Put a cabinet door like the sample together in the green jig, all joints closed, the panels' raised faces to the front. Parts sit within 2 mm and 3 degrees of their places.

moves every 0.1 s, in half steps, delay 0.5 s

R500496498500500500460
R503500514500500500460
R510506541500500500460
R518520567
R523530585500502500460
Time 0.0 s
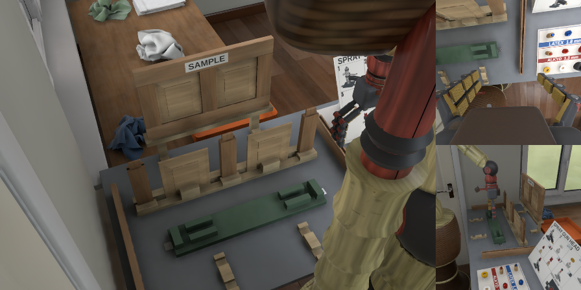C546 R590690438500600500596500529132e575564351

R525544590502502500460
R523554585502500500460
R520568571502500500460
R517580561502502498460
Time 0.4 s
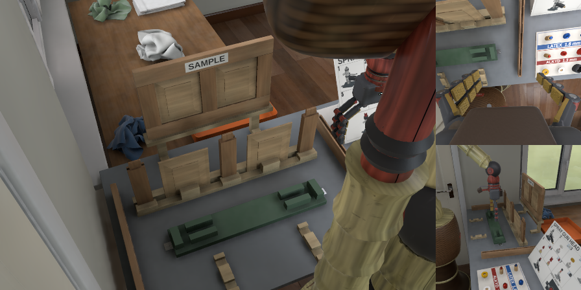C546 R592692446500600500596500529123e577566360

R511590547502502498460
R508596532
R505590518504500500500
R502574506
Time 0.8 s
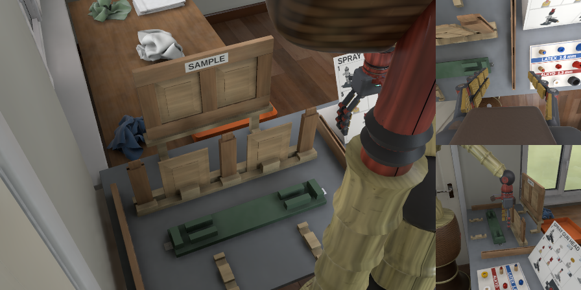C546 R597704464499600499596501529088e581576379

R500546498
R498518496
hold
hold
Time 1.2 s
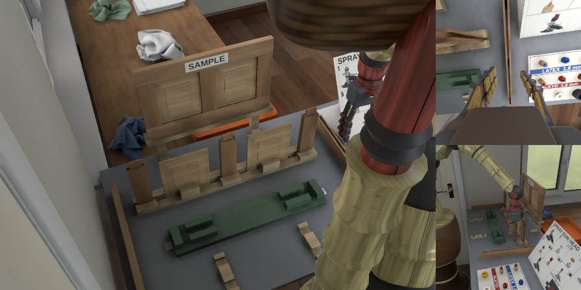C546 R599722472500600498596501528055e583586390

hold
hold
hold
R498494496
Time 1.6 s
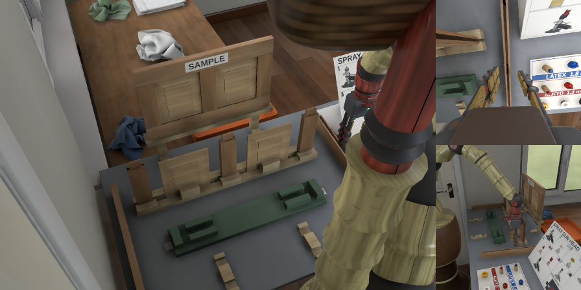C546 R599730473500600500596500528048e584591395

hold
R498494496
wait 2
R498510492
R497528490
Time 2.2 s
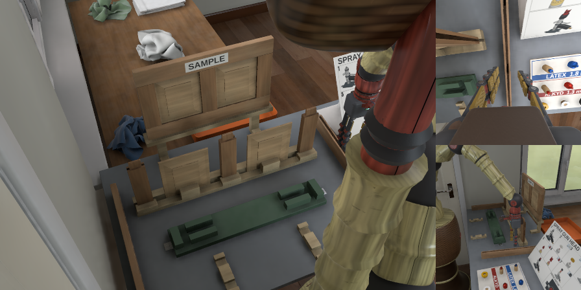C546 R599730472500600500596500528048e584591395

R497548488
R496558492
R498562496
R498558498
R498544496
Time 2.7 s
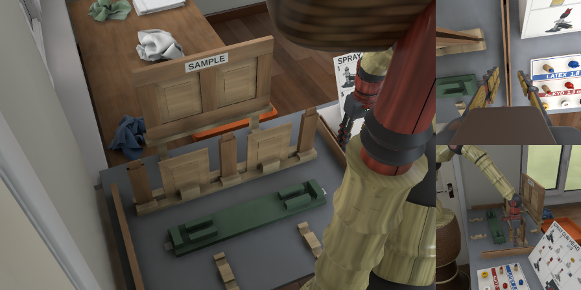C546 R599732472500600500596500528048e584591395

R498528496
R500510498
hold
hold
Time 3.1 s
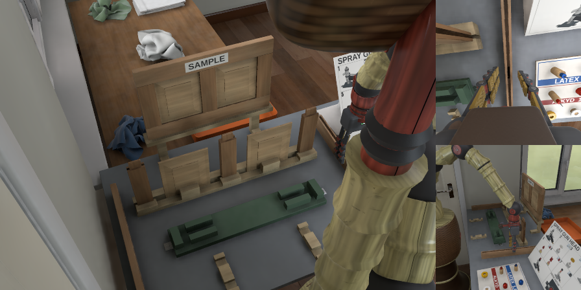C546 R598746471500600500596500528048e585599401

hold
hold
R498496498
hold
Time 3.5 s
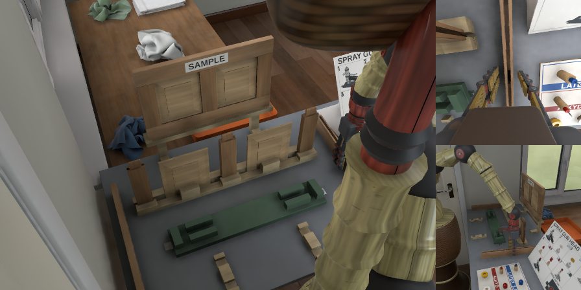C546 R599750471500600500596500528048e586602403

hold
R498496498500502500460
R500496498500502500460
R500496498500500500460
hold
R498496498500500500460
R498496498500500500462
hold
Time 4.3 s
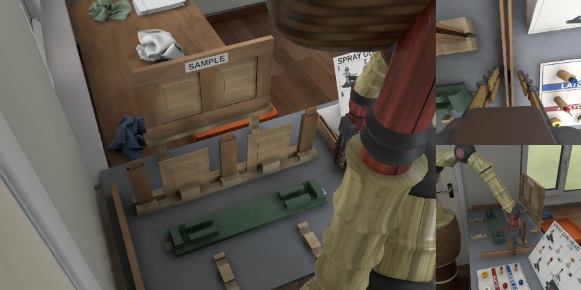C546 R598750471500600500596500527048e585602403

hold
hold
hold
R498486496
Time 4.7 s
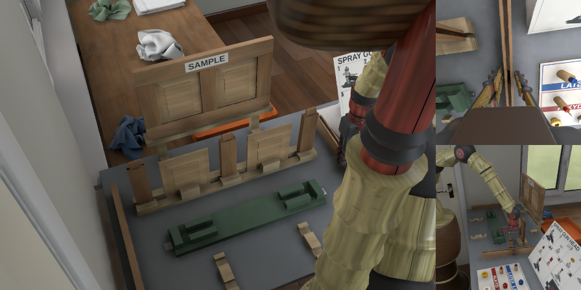C546 R598750471500600500596500527021e586602403

R498466496
R500438498
R500416500
R491418487500506500500
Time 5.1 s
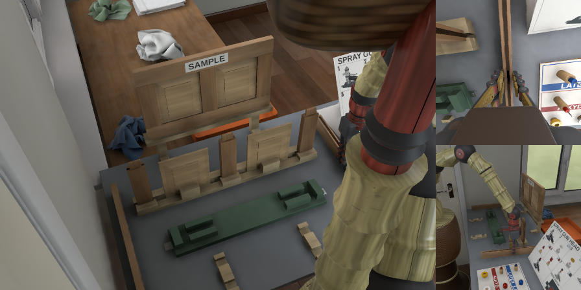C546 R598750471500600500596500527019e586602403

R474434467500518500500
R459458452500528498500
R451478443498534500500
R447492441498536500500
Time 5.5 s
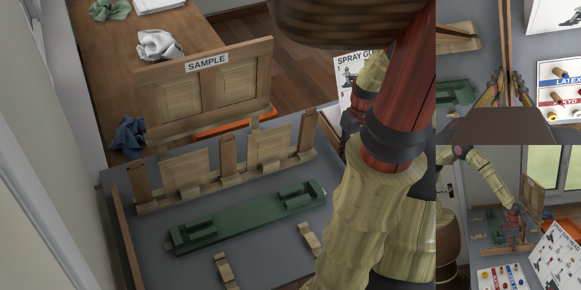C546 R599740471500600500596500527018e585595398

R447494443500538500500
R445494445500538500500
R443494447498536502500
R443494449498536502500
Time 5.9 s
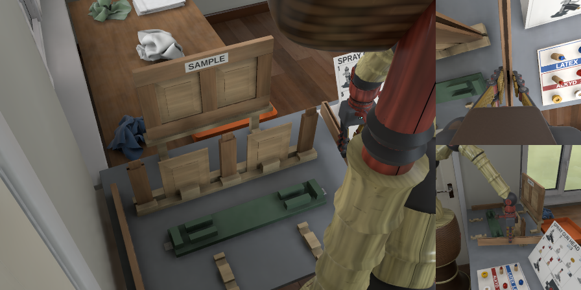C546 R593731464501600501599499513018e581588391

R442494453500536502500
R440498453500536500500
R438498455500536500500
R434498456500536502500
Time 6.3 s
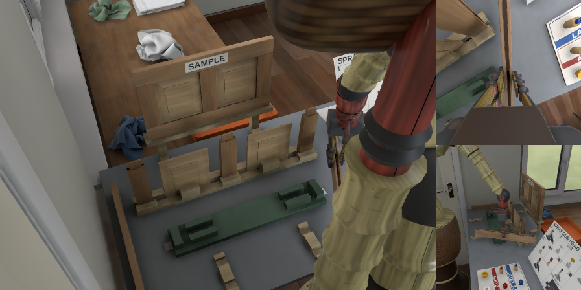C546 R580731451501600500598499482018e574582383

R430500458500536502500
R426502460498536502500
R422502462498538502500
R418504465500538502500
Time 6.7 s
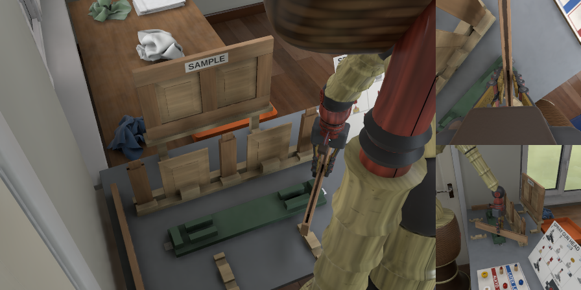C546 R567731442501600501590499456018e568579377

R414504467500536500500
R410506469500536502500
R403508471500536502500
R405508471500536502500
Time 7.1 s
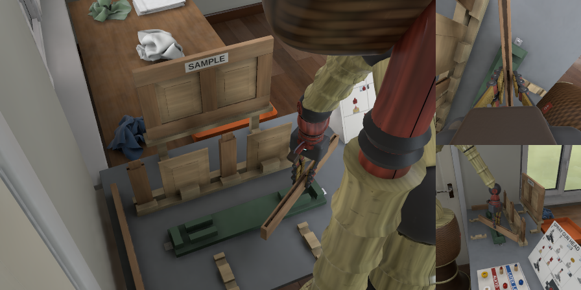C546 R552732434501600500575500434018e561577374

R413508473500532502500
R431506480500526502500
R453502485500518502500
R474500493500510504500
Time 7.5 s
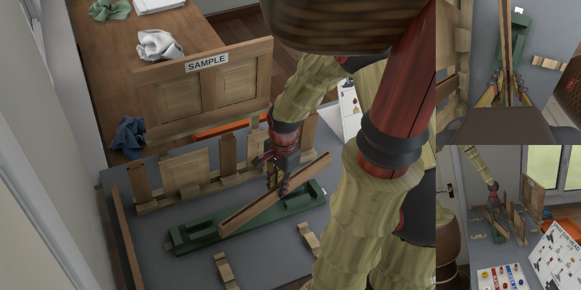C546 R532734428501600500554500416018e552578372

R490502495
R500502498
R502500500500500500500
hold
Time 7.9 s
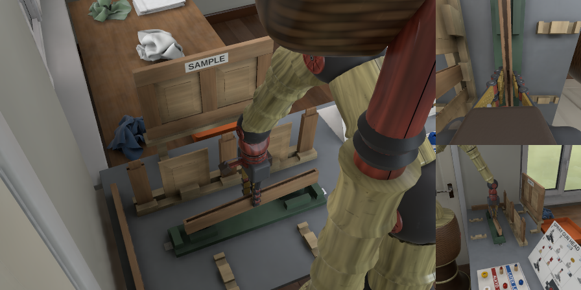C546 R517736424501600500537500407018e544580371

hold
hold
hold
hold
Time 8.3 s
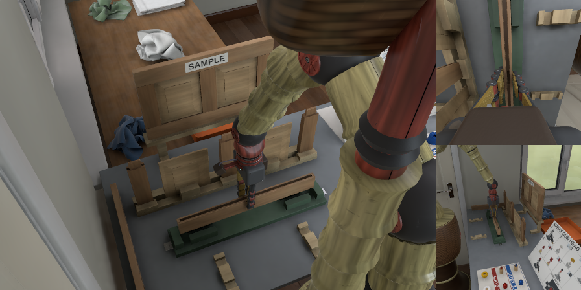C546 R515737423500600500535500406018e543580372

hold
hold
hold
R506496498
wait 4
R502500498
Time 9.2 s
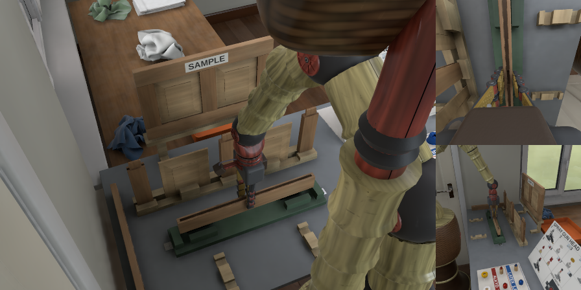C546 R515737423500600500535500406018e543580372

R504504498502500502500
R504506496
R504506496502500502500
R502506496
R502506498
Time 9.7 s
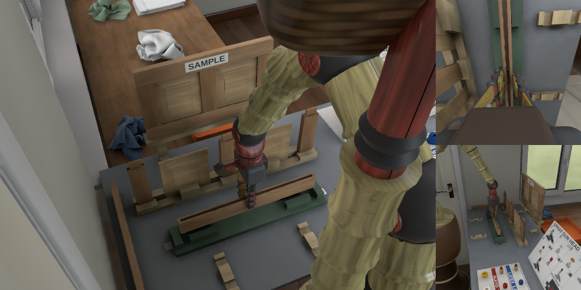C546 R516737423500600500535500406018e543580372

R502506500
R502506500
R502506498
R502506498
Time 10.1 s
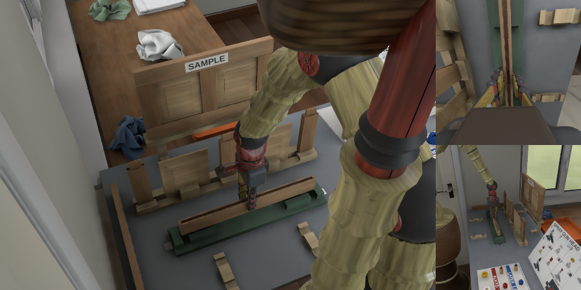C546 R516739423499600501535501406018e543581372

R502506498
R502506500
R502506500
R504506498
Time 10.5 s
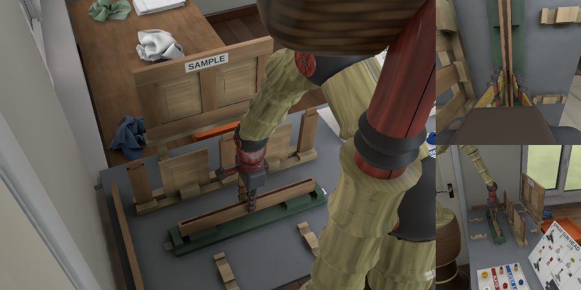C546 R516741423499600501535501406018e542583374

R504506498
R502508498
R502508500
R502506500
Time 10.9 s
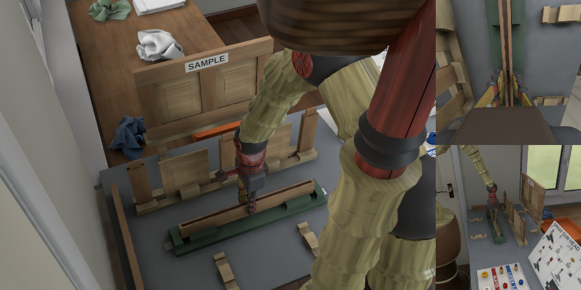C546 R516744423499600501535501406018e542584375

hold
R502496500
hold
hold
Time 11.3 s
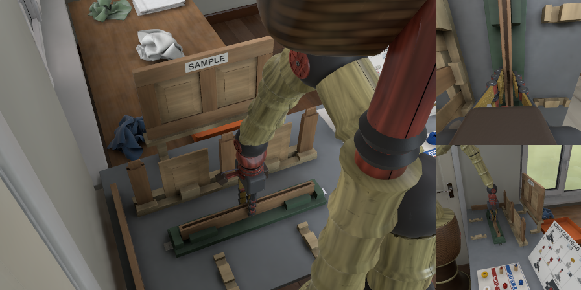C546 R516746423499600501535501406019e541585376

R502496498
hold
hold
R502498498500500500522
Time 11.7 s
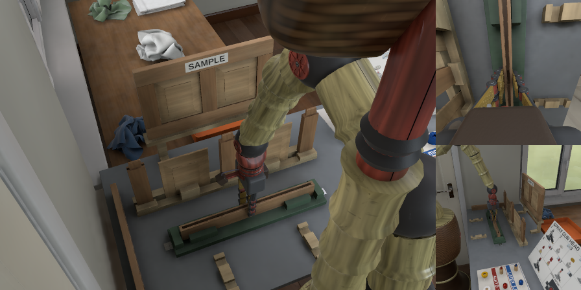C546 R516746423499600501535501407018e541585377

hold
hold
hold
hold
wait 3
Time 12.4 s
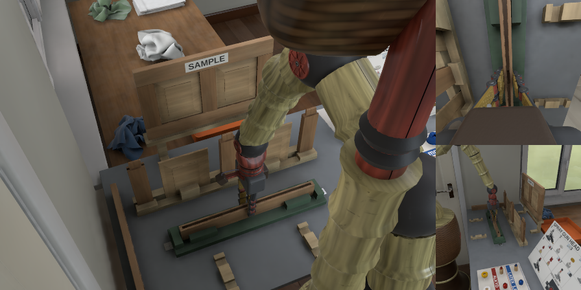C546 R516746423499600501535501406018e541585376

R502488500
R502468502
R502444502
R500418504
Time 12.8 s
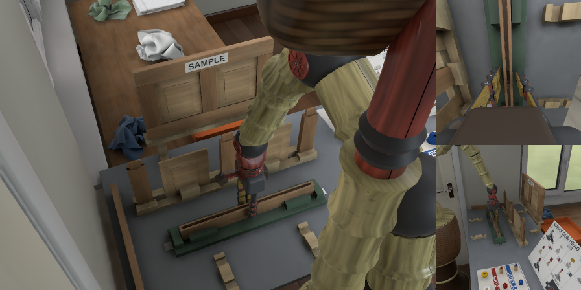C546 R516746423499600501535501407039e541586377

R498398506498500500500
R498388508
R497388514498500498500
R493388524
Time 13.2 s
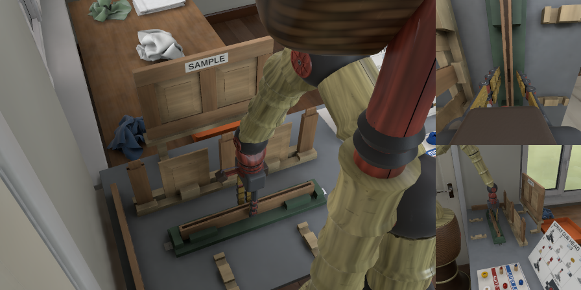C546 R516740423499600501535502407041e543582373

R486394537
R479408557
R474424575
R467446590498500498500
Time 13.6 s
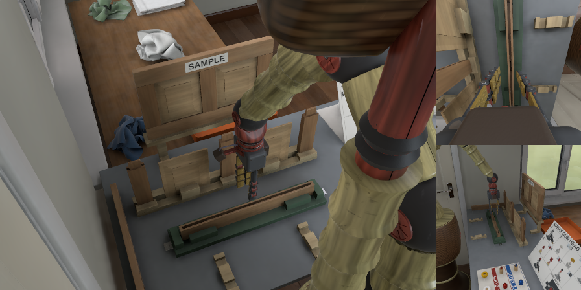C546 R515719425499600501535501407041e549572362

R465466596
R465486592498500500500
R469496582
R481500559
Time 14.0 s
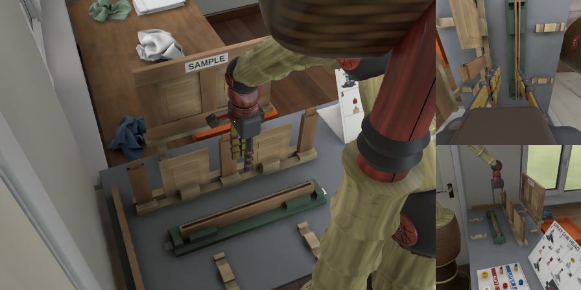C546 R511699436500600501536501407041e550569360

R490498536
R497496514
hold
R502498498
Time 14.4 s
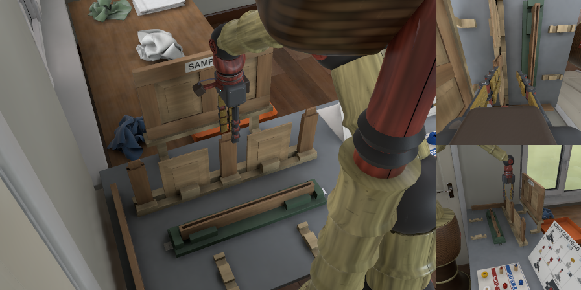C546 R503696456501600499535499407041e544576374

hold
hold
hold
hold
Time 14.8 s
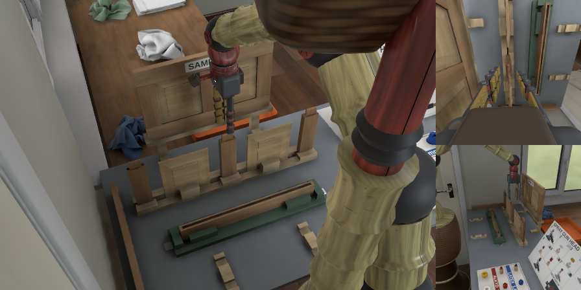C546 R502696461500600499536499407041e543578377

R502516496
R502536496
R504558496
R504566498
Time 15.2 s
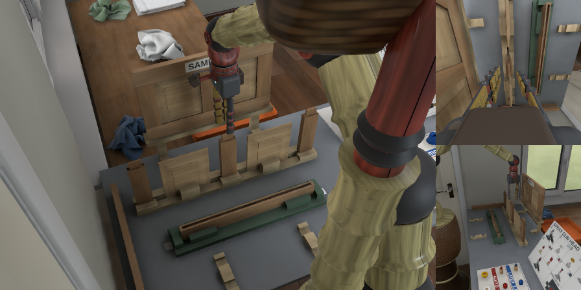C546 R502696461500600500536499407041e543578377

R504572498
R502566498
R502552496
R502534498
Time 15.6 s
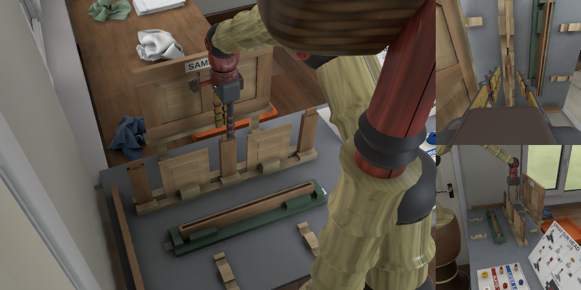C546 R502701460500600499536499407041e542579378

R504516498
hold
hold
hold
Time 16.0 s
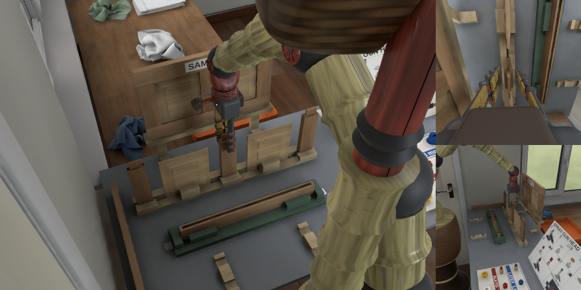C546 R502717460501600499535499407041e539586384

hold
hold
hold
R502496498500500500460
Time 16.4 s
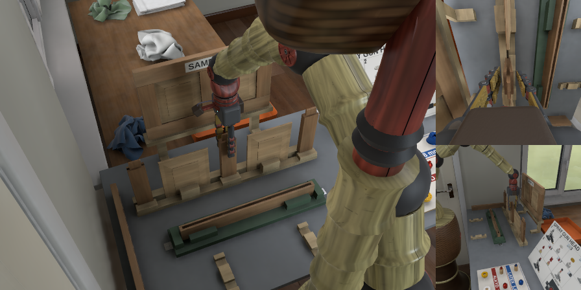C546 R502720460500600500536499407041e539587385

hold
hold
hold
hold
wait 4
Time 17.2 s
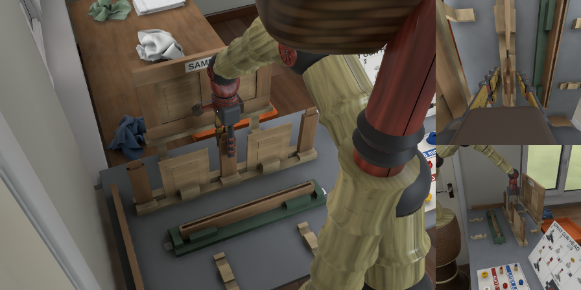C546 R502720460501600499536499407037e538587385

hold
R502484498
R502464498
R502438498
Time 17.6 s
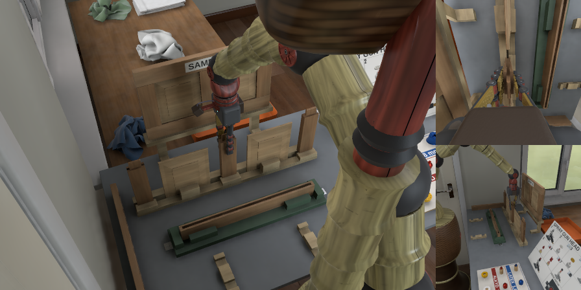C546 R502720460500600499536499407019e538587385

R502420498
R502410492
R503410478500500500500
R499430450
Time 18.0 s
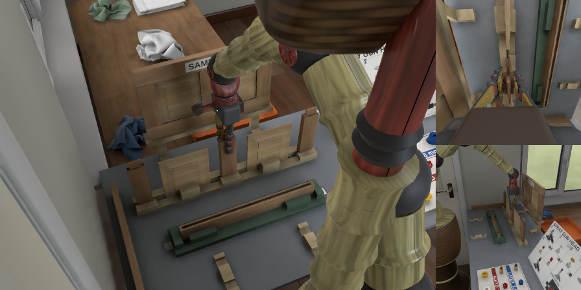C546 R502717460500600500536500407018e539585384

R492462417
R477488401
R455498401
R437500412
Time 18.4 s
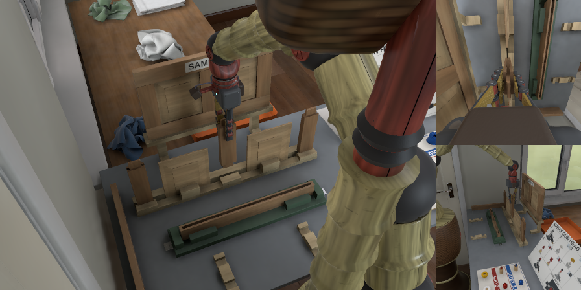C546 R502702459500600500535500407018e541580379

R426504422
R426506422
R433508414
R445508411
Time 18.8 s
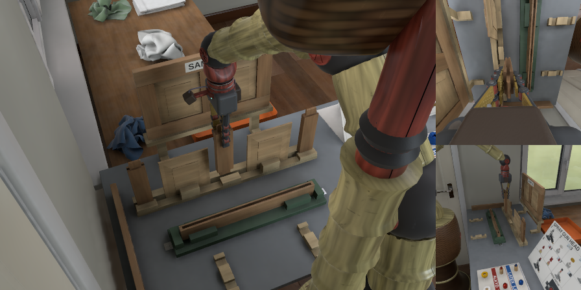C546 R498696443500600501536501407018e544572366

R457510412
R470512424
R483510445
R492506470
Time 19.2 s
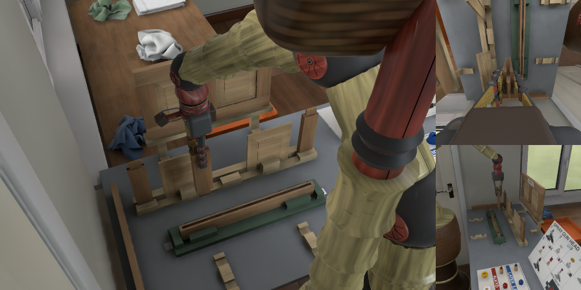C546 R481698423501600500535500407018e538571357

R499504488
R502502498
hold
hold
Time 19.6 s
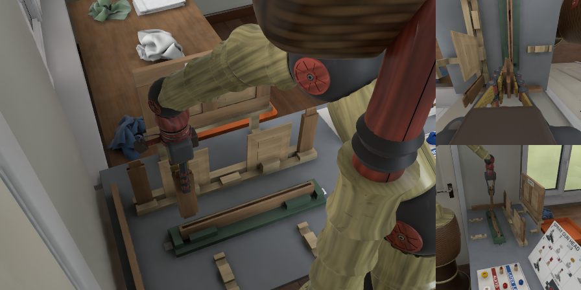C546 R473700408501600501536500407018e537570351

hold
hold
hold
hold
